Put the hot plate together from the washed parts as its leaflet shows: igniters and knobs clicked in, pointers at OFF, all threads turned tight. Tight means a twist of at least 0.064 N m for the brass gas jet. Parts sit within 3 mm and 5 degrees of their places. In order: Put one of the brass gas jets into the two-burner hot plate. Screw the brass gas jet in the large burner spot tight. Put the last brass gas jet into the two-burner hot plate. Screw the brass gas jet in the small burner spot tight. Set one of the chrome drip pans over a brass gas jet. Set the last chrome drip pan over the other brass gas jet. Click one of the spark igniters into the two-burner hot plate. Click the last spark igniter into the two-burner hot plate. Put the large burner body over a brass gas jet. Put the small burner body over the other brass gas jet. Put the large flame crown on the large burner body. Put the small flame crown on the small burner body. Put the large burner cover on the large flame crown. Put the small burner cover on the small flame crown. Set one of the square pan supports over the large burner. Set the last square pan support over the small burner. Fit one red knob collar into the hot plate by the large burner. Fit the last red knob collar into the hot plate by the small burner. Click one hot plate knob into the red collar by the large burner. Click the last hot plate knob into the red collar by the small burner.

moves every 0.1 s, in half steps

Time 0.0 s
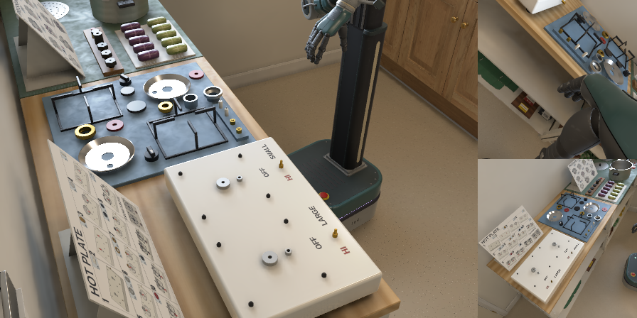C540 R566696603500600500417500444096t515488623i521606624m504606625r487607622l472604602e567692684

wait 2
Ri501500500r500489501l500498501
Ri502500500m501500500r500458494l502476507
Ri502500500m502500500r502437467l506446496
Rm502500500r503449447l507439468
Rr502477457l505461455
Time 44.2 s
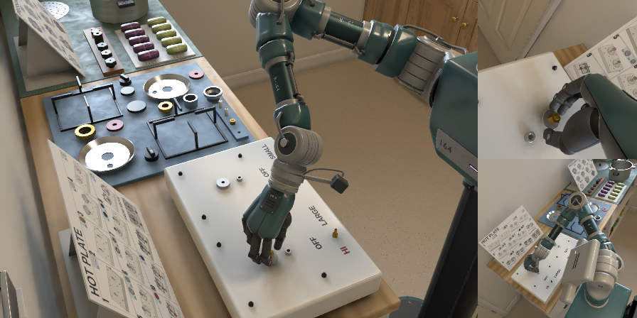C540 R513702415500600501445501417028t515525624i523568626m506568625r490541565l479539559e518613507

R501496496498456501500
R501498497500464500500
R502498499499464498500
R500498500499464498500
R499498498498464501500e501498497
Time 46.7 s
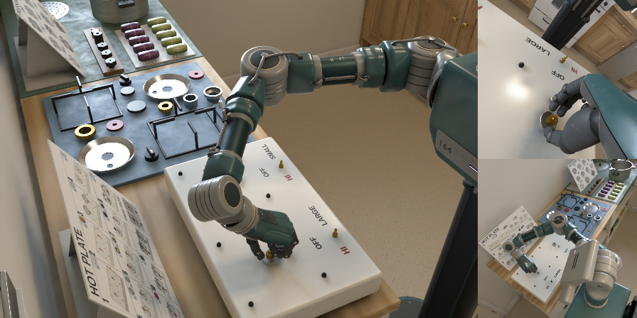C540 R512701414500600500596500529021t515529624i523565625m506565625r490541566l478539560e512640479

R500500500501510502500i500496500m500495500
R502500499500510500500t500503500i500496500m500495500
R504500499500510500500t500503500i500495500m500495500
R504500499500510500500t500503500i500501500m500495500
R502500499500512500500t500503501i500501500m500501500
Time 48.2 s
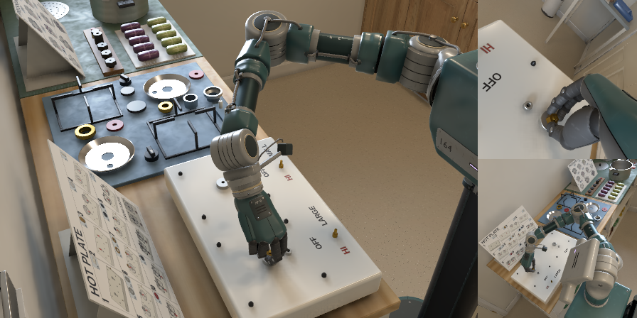C540 R511701414500600501549501413007t514536623i524559626m507557625r490540560l479540554e515633512

R504498501498570501500t503513496r500501497l500501498e514450525
R504498501500560500500
R506500500501558502500e507462502
R506500500503558501500t504513495r499501499l500501499e503490503
R506500500502560499500e499526509
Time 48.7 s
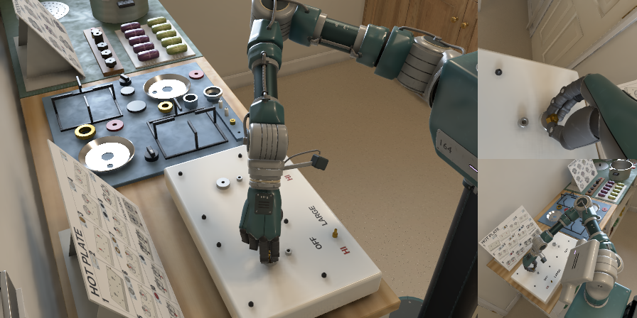C540 R512701414500600500484500401007t514536624i524558625m507556625r490542557l478541552e518624515

R506500500500560500500e496550508
R508500499501568502500e492568501
R508500498503586501500e484560471
R506500498503602501500
R505500496503610501500
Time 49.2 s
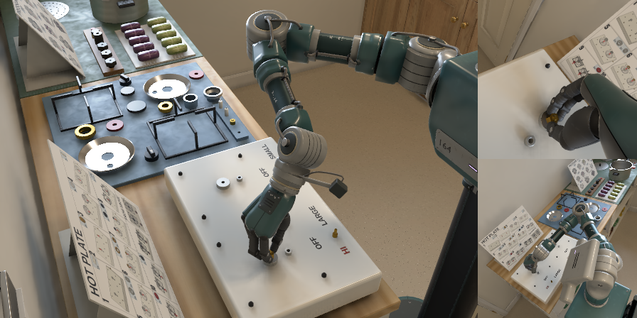C540 R512701415501600500423500436007t515536623i525559625m507556625r490542556l478541551e515637511

R505500496503612501500e478512394
R505500496503612501500t505513496r500501499
R505500496503612503500
R503500497503614501500
R503500495503614501500
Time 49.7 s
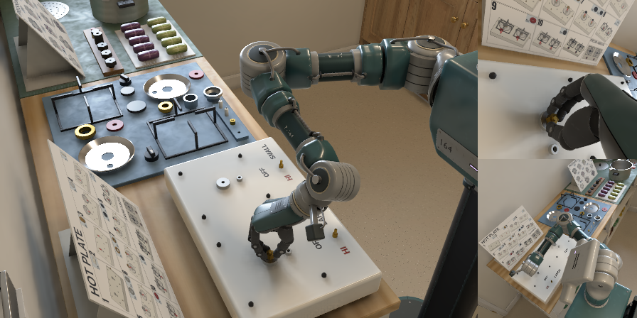C540 R512701414500600499405501531007t515535624i524558625m507556624r490543556l478541551e511643485

R503500495503614501500
R501498496503598501500t503509497i498495498m499497498
R501498496503554501500t501502500i500499500m500499500
R501498497502514499500t500499500i500501500m500501500
R500498500500494500500t501498500i500501500m501501500
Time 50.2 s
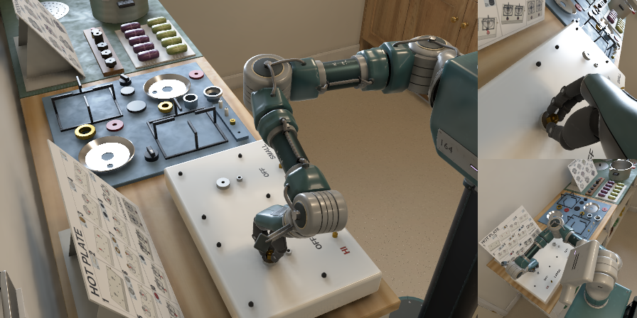C540 R512701414500600500443500582009t515534624i525560625m506557625r490543556l478541551e513641472

R501500497500490500500t501498500i500502500m500502500
R501500497500490500500t501498500i500503500m500503500
R502500499500490500500t500493500i500507500m500509500r500499502l500499501
R502498499500488500500t500494500m500511500r500497503l501497503
R504498499500480500500r500498506l501498505
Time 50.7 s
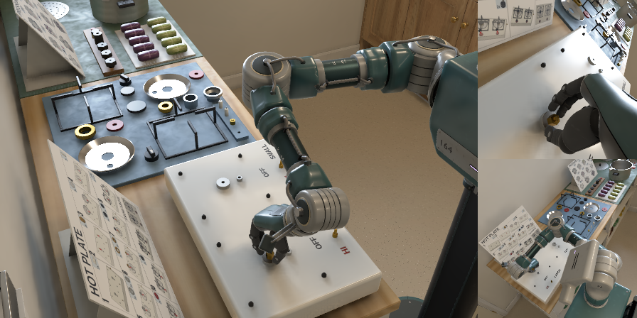C540 R512702414500600499436501577020t515529624i524565625m507563625r490542557l478541552e512640473

R504498501500464500500m500503500r500499504e515374487
R504500501500444500500m500499500e522342489
R501494502501418502500r500500502l500500502
R503498503500398500500t500499501r500500502e501462567
R499500504499390498500r500500502l500500502
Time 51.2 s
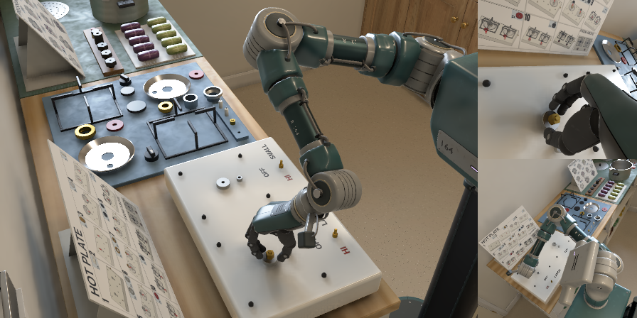C540 R512702414500600500404500527026t515526624i524567625m507568625r490540563l478539557e515617478

R501498502499388498500r500500502e501488601
R504498499500388500500r500500502l501500502
R503498497498388501500r500500502e512496606
R502498499497390499500
R502498499497400499500e519486570
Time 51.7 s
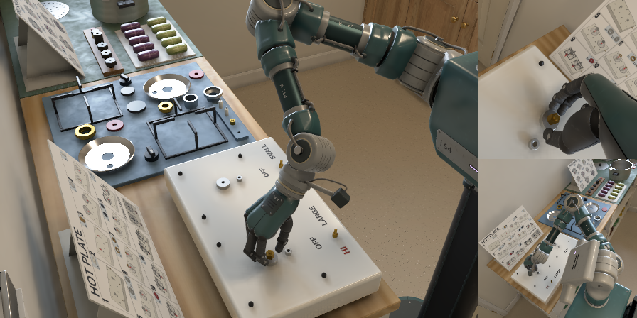C540 R512702414500600501426501432027t515525625i524567625m507568625r490540566l479539559e517615503

R499496498496424499500
R499496496497448499500
R501498497498460501500
R502500499498464501500
R500500500500464500500
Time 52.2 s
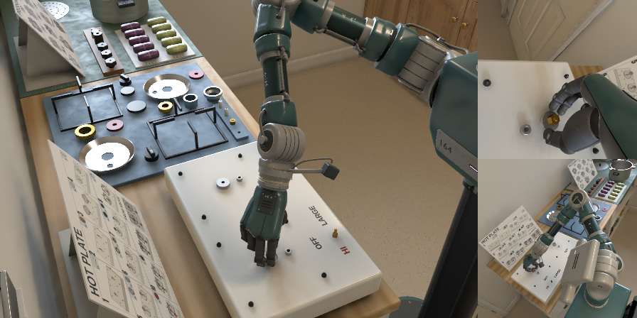C540 R512702414500600500466500406027t515526625i524567625m507568625r490540566l479539560e520609507

R499498498500464500500e505476484
R501498496498462501500e494522513
R502500499500460500500e483570539
R503500501500460500500e483588544
R504500501500460500500e485586532
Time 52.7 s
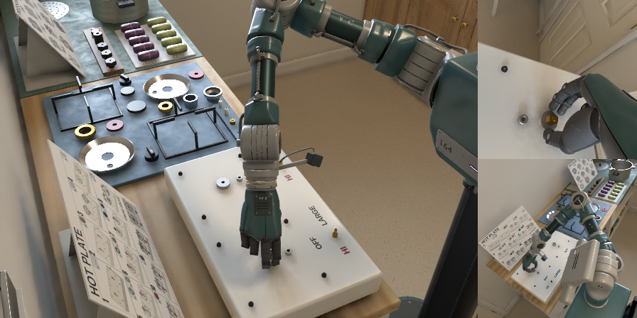C540 R512701414500600500503500400027t515526625i524567625m507568625r490540566l479539560e518616511

R506500498500460500500e488578521
R503500497500446500500e487590511
R502500499500422500500e484594489
R500500500500404500500
R501500497498394501500
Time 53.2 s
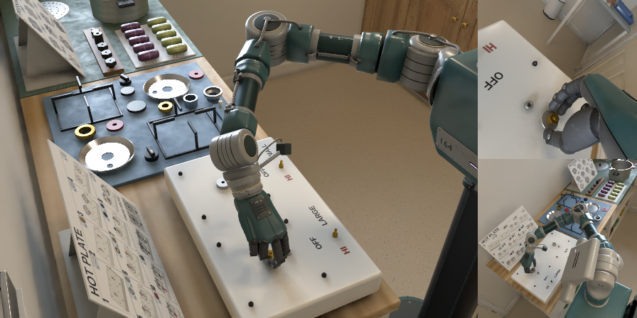C540 R512701414500600501550501414027t515526625i524567625m507568625r490540566l479539560e514637509

R505500496500388500500t500502500i499500500e480524408
R505498496500388500500t500506499i499498500m500499500
R503496497500388500500t500502500i500499500m500500501e490502394
R501498497500386500500t500503499i500499500m500499500
R501498497503404501500t500499500i500499500m500498500
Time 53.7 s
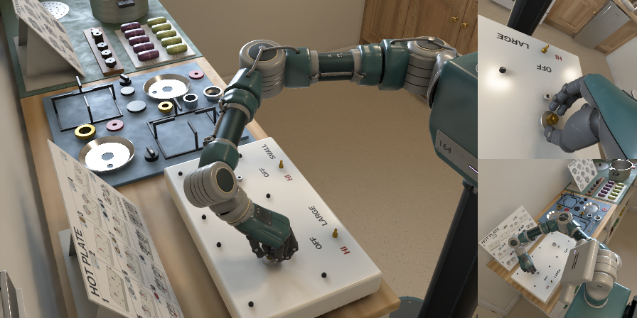C540 R512701414501600499600499506023t515529624i524566625m507567625r490540566l479539560e511641485

R504500499503446501500
hold
R501498502
Re500490494
hold
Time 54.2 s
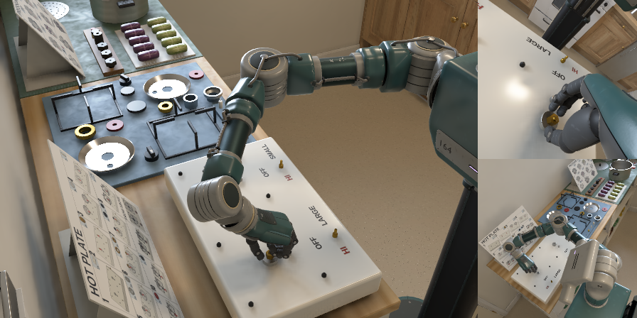C540 R512701414501600500596499529022t515529624i524565625m506565625r490540566l479539560e512640479

R503500497501500502500
hold
Rt500504500i500496500m500496500
R503498501500502500500i500495500
R503498501500504500500t500504500i500495500m500495500
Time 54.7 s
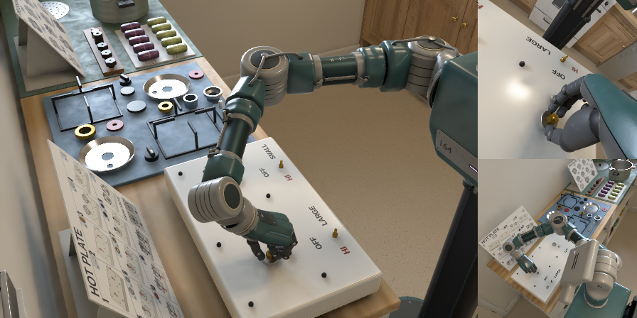C540 R512701414500600500596500529016t515531624i524562625m506562625r490540566l479539560e512640479

R502500499500508500500t500504500i500495500m500495500
R504500499501510502500t500504500i500495500m500495500
R504500499501510502500t500504500i500499500m499500500
R502498499500510500500t500502499i499498499m500499499
R502500499500512500500t501508497i499495498m500497498r500500499l500500499
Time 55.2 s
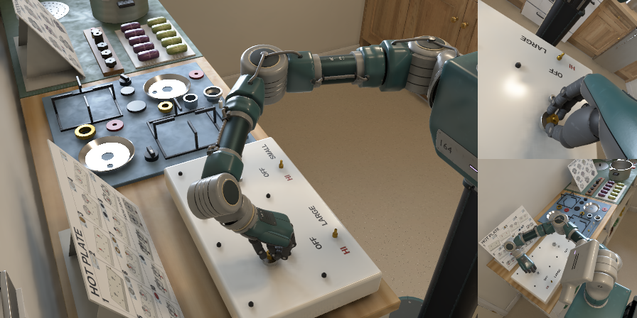C540 R512701414500600500597500522010t515534625i524559626m506559625r490540566l479539560e511640480

R502500499500520500500t501513495i498491497m500493497r500500497l500500497
R504498499500534500500t502514495i498491497m499493497l501500497
R504498499500556500500i498491497r500500497e499500549
R503498501501582502500m500495498r500500497l501501497
R503498501501602502500e506496595
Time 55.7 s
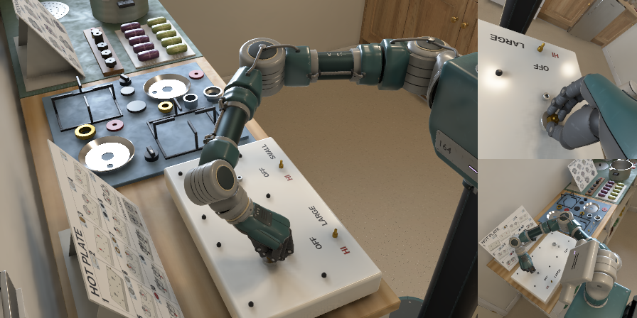C540 R512702414500600501598501480007t515536624i524559626m506557624r490540562l479539556e511640491

R504500501498612501500r500500497l500500498
R504500501498612501500r500501497l500500498e519480597
R503500501500610500500
R504500501500604500500e521448556
R504500501500586500500r500501498l500501498
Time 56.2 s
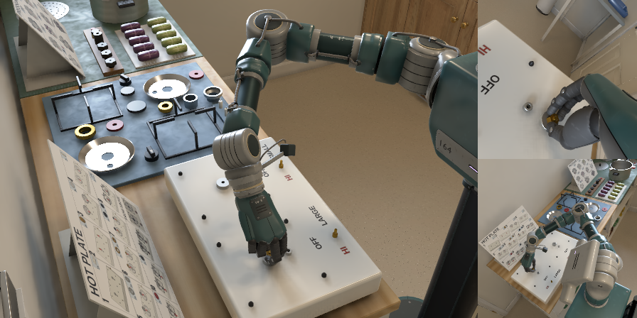C540 R512702414500600500537500407007t515536624i524558625m506557624r490541558l479540553e515633513

R504500501501568502500
R504500499501560502500
R504500501501558502500r499501499l500501499e506472504
R506500500502558499500e501508508
R504500501502560499500e497528505
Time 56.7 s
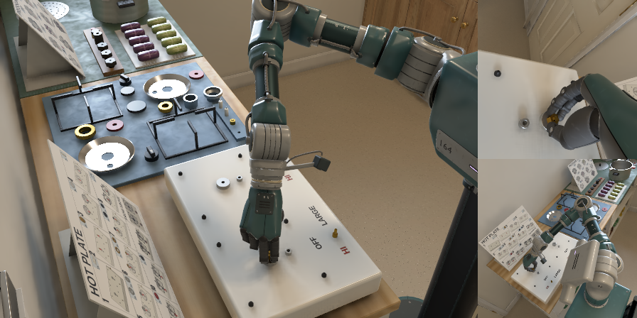C540 R512701414500600500486500401007t514536624i524558626m506557625r490542556l478541551e518625516

R504500501502562499500
R504500501503572501500
R504500499503584501500t504513496r500501500
R504500499503596501500
R504500499503606501500e476510415
